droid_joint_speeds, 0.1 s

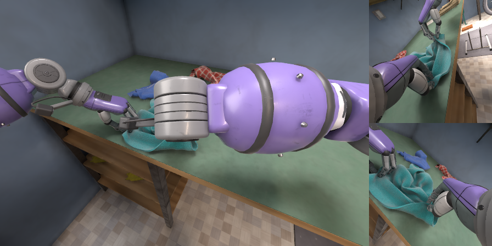R joints 126 14 -87 120 46 -101 97, 485 66 52, 14 1 -99, 99 5 14, 0, tips 13 44 122, 21 57 125, 3 58 125, -13 53 122. L joints 105 74 -69 102 116 -59 -49, 510 259 14, 5 -11 -99, -39 91 -12, 1, tips 17 -45 119, 22 -60 124, 4 -61 123, -13 -61 122. Torso joints 254. Base. Head 10 42. Camera 213 15 343, 73 13 -67, 17 -98 0

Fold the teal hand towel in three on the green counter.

[0.00, 0.00, 0.00, 0.00, 0.00, 0.00, 0.00, 1.00, 0.000, 0.000, 0.000, 0.000, 0.000, 0.000, 0.000, 0.000, 0.000, 0.000, 0.000, 0.000, -0.01, -0.03, -0.01, 0.01, -0.04, 0.02, 0.04, 1.00, -0.001, -0.018, -0.009, -0.002, 0.012, -0.003, -0.001, 0.018, -0.003, 0.000, 0.012, 0.000, 0.000, 0.000, 0.000, 0.00, 0.00, 0.00]
